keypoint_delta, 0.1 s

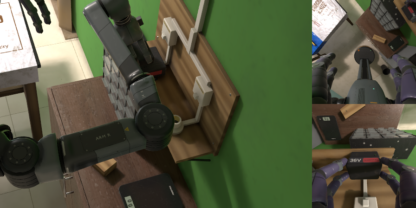R 65 1250 1215, 33 93 13, -36 0 93, 87, tips 22 -53 176, 22 53 176, -22 53 176, -22 -53 176. L -309 1024 1117, 0 100 0, 91 0 -41, 151, tips 22 88 176, 22 -88 176, -22 -88 176, -22 88 176. Camera 1748, 8 78 62, 99 -10 0

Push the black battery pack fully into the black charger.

R504513503497499514507500487t500534493i500450486m500451487r500550487 L499500499
